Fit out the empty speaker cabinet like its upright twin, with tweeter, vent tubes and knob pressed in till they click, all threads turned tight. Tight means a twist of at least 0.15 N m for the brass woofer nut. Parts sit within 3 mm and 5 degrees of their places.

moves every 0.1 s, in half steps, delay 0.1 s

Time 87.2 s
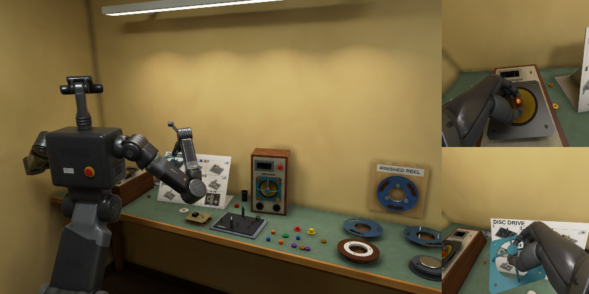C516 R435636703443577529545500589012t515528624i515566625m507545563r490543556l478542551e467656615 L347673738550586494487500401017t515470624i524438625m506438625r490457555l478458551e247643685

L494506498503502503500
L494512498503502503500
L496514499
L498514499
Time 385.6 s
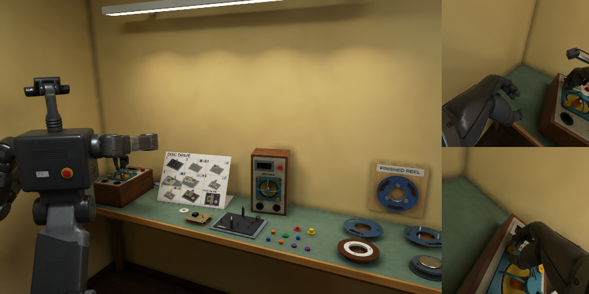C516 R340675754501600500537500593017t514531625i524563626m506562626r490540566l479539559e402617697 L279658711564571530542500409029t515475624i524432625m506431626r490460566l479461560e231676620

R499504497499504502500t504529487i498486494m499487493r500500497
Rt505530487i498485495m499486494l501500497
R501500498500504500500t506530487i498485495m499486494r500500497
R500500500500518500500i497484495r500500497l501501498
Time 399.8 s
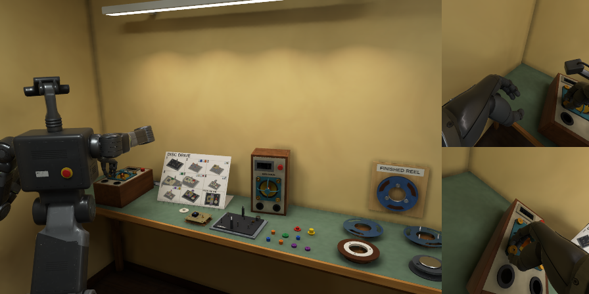C516 R330676731499600501552500585015t514532624i524561625m506562624r490543556l478542551e396608700 L279659711564571530542500409029t515475624i524432625m506431626r490460566l479461560e231676620

hold
hold
hold
hold
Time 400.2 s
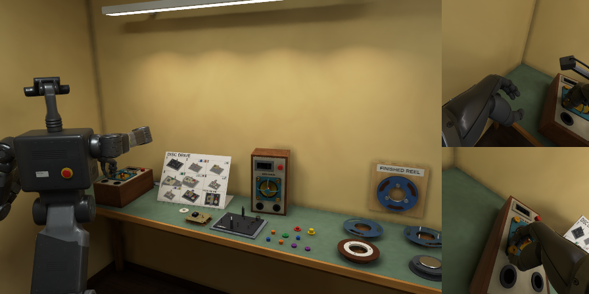C516 R330675731500600500556500583015t514532624i524561625m506562624r490543556l478542551e392609701 L279658711564571530542500409029t515475624i524432625m506431626r490460566l479461560e231676620

hold
R501496496
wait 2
R501494498t502507498i499496498m500497499
R501492496500498500500t499500500i500499500m500500501
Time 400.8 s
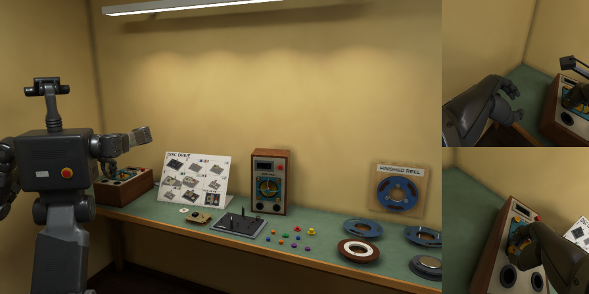C516 R330675730500600500556500583015t514532624i524561625m506562624r490543556l478542551e392609701 L279659711564571530542500409029t515475624i524432625m506431626r490460566l479461560e231676620

R501490496500484500500t500499500i500501500m500501500
R501490498500466500500t500498500i500501500m500501499
R503492499500438500500t500498500i500502500m500502499
R503496497500414500500t500497500i500503500m500503500e577476477
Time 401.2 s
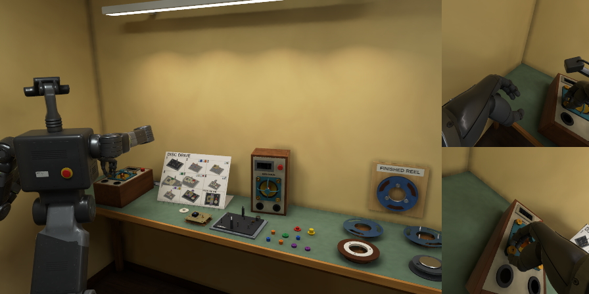C516 R330674731500600500534500594019t514530624i525563625m506564624r490543556l478542551e398607699 L279658711564571530542500409029t515475624i524432625m506431626r490460566l479461560e231676620

R505498498500400500500i500505500r500499502l500499501
R503498497500398500500t501497501m500502501r500499504l500498503e581474466
R503500497499398502500i499503500l501498506
R503498499499402502500m500502500r500499506l500499504e554470471
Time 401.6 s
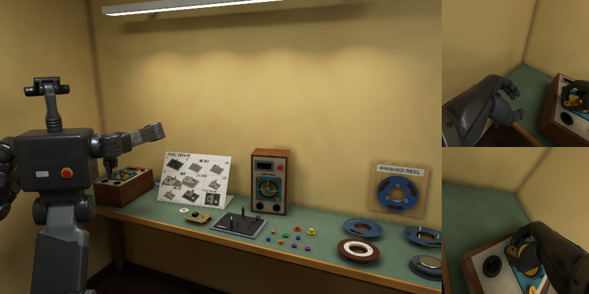C516 R331674730501600500471500596026t514527624i525568625m506567625r490542558l478540553e411603695 L279659711564571530542500409029t515475624i524432625m506431626r490460566l479461560e231676620

R502498501499414502500m500501500l500500502e530460483
R502498501499430502500r500500503l500500502
R502498501500440500500r500500502e496460499
R502500501502444501500r500500502
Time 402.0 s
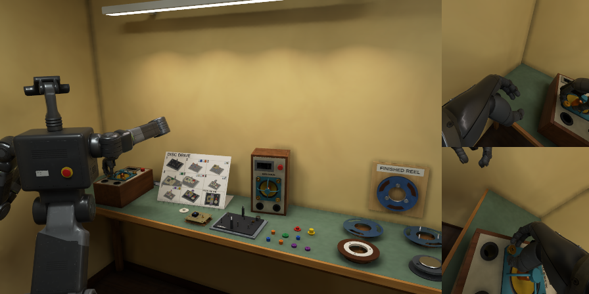C516 R331674730501600499423501564028t515526625i524568625m506568625r490541563l478540557e418596691 L279658711564571530542500409029t515475624i524432625m506431626r490460566l479461560e231675620

R499496502502448501500l501500501
R501498503502448501500r500500502l501500501e508540501
R500498500500446500500r500499501e515574495
R503500499500438500500l500499501e503594499
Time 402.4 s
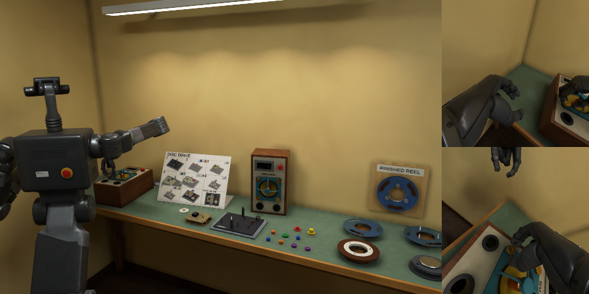C516 R331674731500600500405500530028t515526625i524568625m506568625r490541566l479540558e418595691 L279659711564571530542500409029t515475624i524432625m506431626r490460566l479461560e231676620

R502498501500426500500e480582508
R501504498501416498500
R498496499500406500500
R496498499500400500500
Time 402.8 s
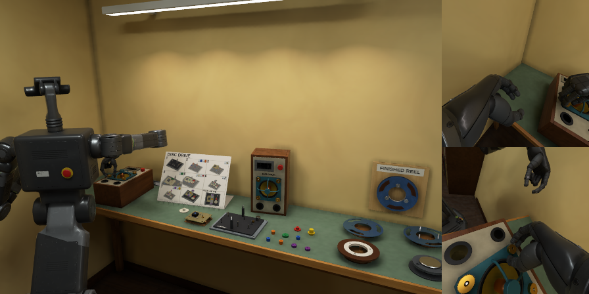C516 R331674731500600500403500475028t515526625i524568625m506568625r490540566l478539559e415612692 L279658711564571530542500409029t515475624i524432625m506431626r490460566l479461560e231676620

R498500499501396498500e405504537
R498500499501412498500t500506500i500495500m500496500
R500500500501452498500m500495500
R503502499t500506500i500494500m500495500
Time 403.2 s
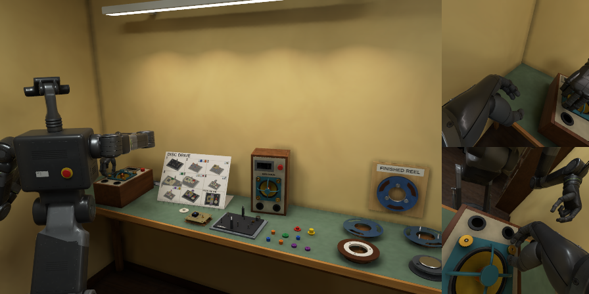C516 R330674731499600499438499421023t515528625i524566626m506566625r490540566l478539559e397614699 L279659711564571530542500409029t515475624i524432625m506431626r490460566l479461560e231676620

R505504498t500505500i500494500m500495500
R503504497t500503499i500498500m500499500
R503502499500502500500t501509497i499497498m500497498r500501498l501501499
R501502498500520500500t502515495i499495498m500494497r500500497l501501497
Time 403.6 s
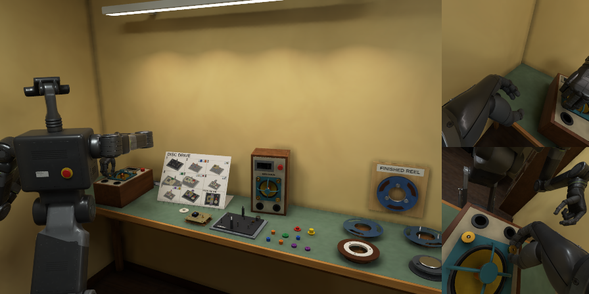C516 R331675731500600500440500420017t515531625i524562626m506564626r490540566l478539559e395614699 L279658711564571530542500409029t515475624i524432625m506431626r490460566l479461560e231676620

R501500498500558500500e558500481
R503498499502590501500t501511497i499496499m500495498r500500497l501500497
R503498497502604501500t501512496i499495498m500494498r500500497l500500498e595486463
R503498497501604503500t501513496i499494498m500493497l500500498
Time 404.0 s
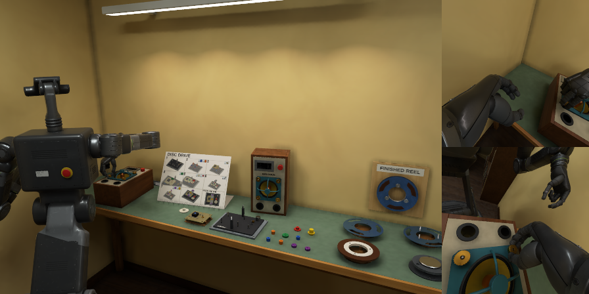C516 R331675731501600500411501455015t515533624i524563625m506564625r490540562l479540556e405614696 L279658711564571530542500409029t515475624i524432625m506431626r490460566l479461560e231676620

R501498498501594503500t502514496i499493498m499492497r500500497l500500498e558458475
R498498499499584502500l500501498e535426485
R498498499500572500500r500501497l500501498e509404499
R500498500500560500500e495418502
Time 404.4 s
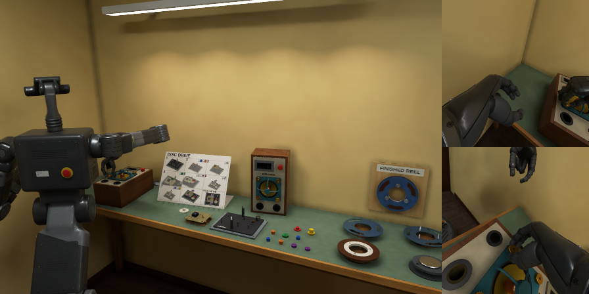C516 R331675730501600500403501525014t515533624i524562625m505563625r490540559l478541553e418600691 L279658711564571530542500409029t515475624i524432625m506431626r490460566l479461560e231676620

R501498498499552502500t501511496i499495498m500494498r500501498l500501498 Le499502502
R501498498499552502500t502513496i499494498
R500498496500554500500r500501499
R499498497500562500500t502513496i498493498m501493497
